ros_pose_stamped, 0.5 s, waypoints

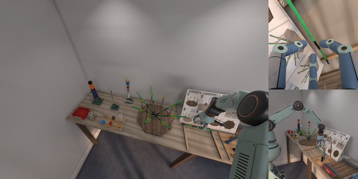R 517 -193 55, 0 0 -100, -50 87 0, 35, tips 0 -25 147, 22 12 146, -22 13 147. Base. Camera 54 229 740, 72 18 -67, 24 -97 0
pose: {position: {x: 0.5166, y: -0.1933, z: 0.0552}, orientation: {x: 0.257, y: -0.966, z: 0.001, w: 0.001}}
gripper: {position: 0.0346}
thumb: {thumb_x: 0.0000, thumb_y: -0.0254, thumb_z: 0.1465}
index: {index_x: 0.0220, index_y: 0.0123, index_z: 0.1465}
middle: {middle_x: -0.0222, middle_y: 0.0125, middle_z: 0.1468}
base: {forward: 0.0000, left: 0.0000, turn_left: 0.000}

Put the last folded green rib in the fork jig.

pose: {position: {x: 0.5164, y: -0.1938, z: 0.0500}, orientation: {x: 0.256, y: -0.967, z: 0.002, w: 0.002}}
gripper: {position: 0.0262}
thumb: {thumb_x: 0.0000, thumb_y: -0.0214, thumb_z: 0.1460}
index: {index_x: 0.0180, index_y: 0.0103, index_z: 0.1460}
middle: {middle_x: -0.0177, middle_y: 0.0100, middle_z: 0.1458}
base: {forward: 0.0001, left: 0.0002, turn_left: 0.000}
